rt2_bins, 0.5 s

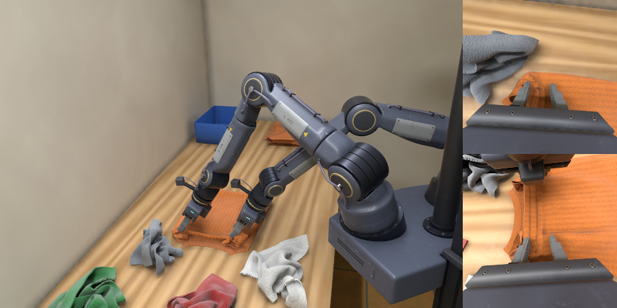R 374 416 34, 32 44 -84, 81 -59 0, 40. L 479 559 33, 32 44 -84, 81 -59 0, 40. Base. Camera -675 774 809, 86 -29 -41, -35 -94 -5

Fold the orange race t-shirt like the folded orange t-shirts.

0 127 128 127 128 128 126 187 127 128 128 128 128 128 187 128 128 128
